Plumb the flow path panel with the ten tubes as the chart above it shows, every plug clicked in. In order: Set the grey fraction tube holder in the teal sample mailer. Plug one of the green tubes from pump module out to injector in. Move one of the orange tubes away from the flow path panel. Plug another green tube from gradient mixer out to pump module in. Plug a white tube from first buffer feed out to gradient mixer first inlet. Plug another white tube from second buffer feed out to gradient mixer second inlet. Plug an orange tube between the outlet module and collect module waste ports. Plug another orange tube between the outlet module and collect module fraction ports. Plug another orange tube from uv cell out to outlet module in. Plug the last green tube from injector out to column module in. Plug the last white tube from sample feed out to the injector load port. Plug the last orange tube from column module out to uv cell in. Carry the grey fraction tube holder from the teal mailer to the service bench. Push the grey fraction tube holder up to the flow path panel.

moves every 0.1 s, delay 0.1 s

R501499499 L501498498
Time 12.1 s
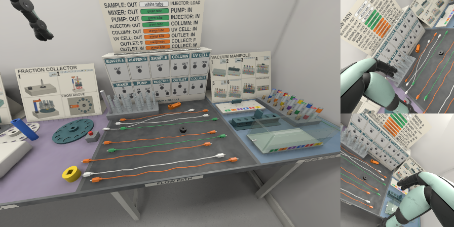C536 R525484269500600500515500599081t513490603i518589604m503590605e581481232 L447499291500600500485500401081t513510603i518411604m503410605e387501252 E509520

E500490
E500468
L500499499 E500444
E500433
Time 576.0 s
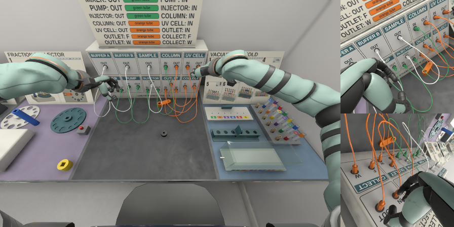C552 R535573371515535592406535503014t514521590i514558592m505536562e607555288 L446578334538593501495503400014t514479590i514442592m506463562e371532262 E500546

R503489478491510511500
R505492483491511512500
R505494485491511511500
R505495485491511511500
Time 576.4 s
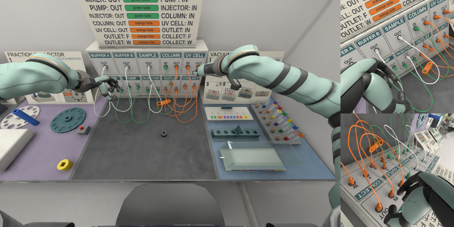C552 R537570363522550584403519514014t514521590i514558592m505536562e610553286 L446578334538593501495503400014t514479590i514442592m506463562e371532262 E500546

R505496485491511512500
R505496486491511512500
R505497487491511511500
R505498488491511511500
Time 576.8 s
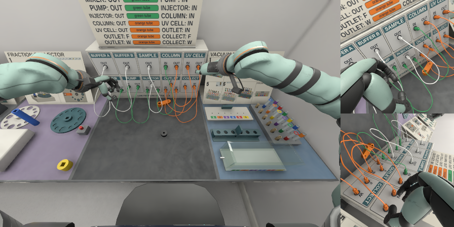C552 R539569356526567570405503531014t514521590i514558592m505536562e612551284 L446578334538593501495503400014t514479590i514442592m506463562e371532262 E500546

R505498489491511511500
R505498490491511511500
R504499490492511512500
R504500491492511512500
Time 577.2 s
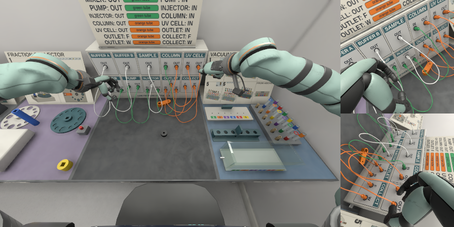C552 R541569352524578558411493545014t514521590i514558592m505536562e614550282 L446578334538593501495503400014t514479590i514442592m506463562e371532262 E500546

R505500491491511511500
R505500492491511511500
R505500492491511511500
R505501492491511511500
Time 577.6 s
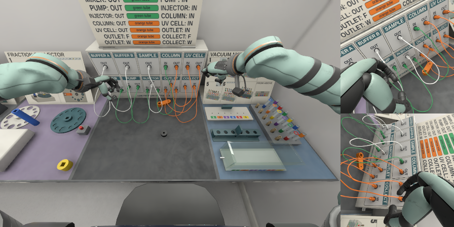C552 R542571348518589543422486561014t514521590i514558592m505536562e616548280 L446578334538593501495503400014t514479590i514442592m506463562e371532262 E500546

R504501493491511512500
R504502493492511512500e503504496
R505502493492511511500
R505502493491511511500
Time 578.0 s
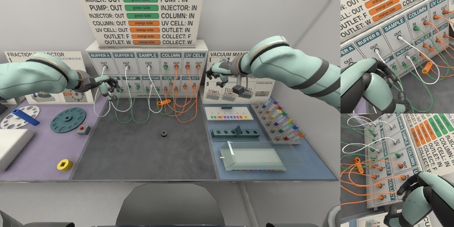C552 R544572345507596529437482576014t514521590i514558592m505536562e618549277 L446578334538593501495503400014t514479590i514442592m506463562e371532262 E500546

R505502493491511511500
R505503493491511511500
R505503494491510511500
R505503494492510512500
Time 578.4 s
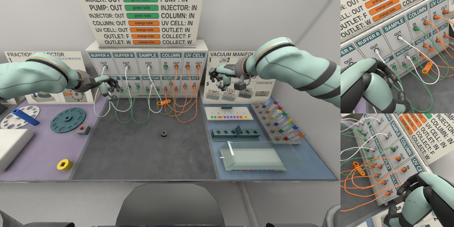C552 R546574342492599514455484588014t514521590i514558592m505536562e620548274 L446578334538593501495503400014t514479590i514442592m506463562e371532262 E500546

R505503493492511512500
R505503493491511511500
R505502493491511511500
R505503493492511511500
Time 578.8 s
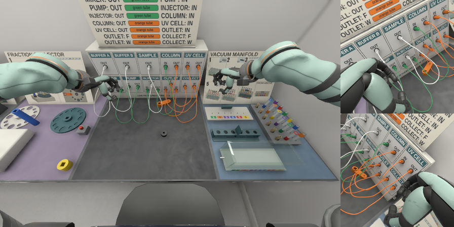C552 R547576339476597503474490596014t514521590i514558592m505536562e622548270 L446578334538593501495503400014t514479590i514442592m506463562e371532262 E500546

R504503494492510510500
R504502495493509509500
R503502496495506507500
R502501497497504504500
